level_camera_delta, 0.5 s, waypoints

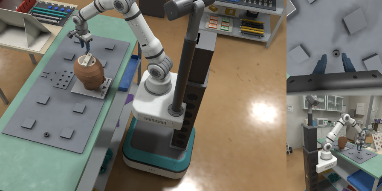R -332 1213 1309, 1 100 -1, -77 1 64, 40. Base. Camera 1293, 2 79 61, 100 -3 0

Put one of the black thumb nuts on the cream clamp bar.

R503507511501495501500 B500500500
